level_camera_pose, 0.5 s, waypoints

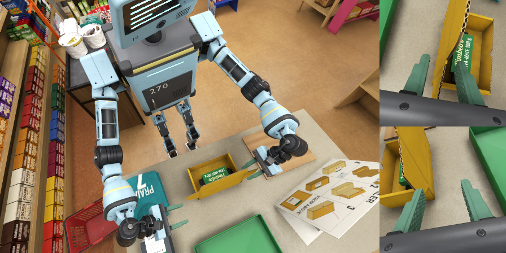R -89 775 56, 80 52 30, 35 0 -94, 50. L 183 743 206, -66 71 -25, -35 0 94, 36. Base. Camera 951, -7 86 51, 100 8 0
R478694264580552530535500406050 L546686302434571475465500594036 B500500500

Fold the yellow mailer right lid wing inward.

R485700266580552529534500406050 L540692300434571475465500594036
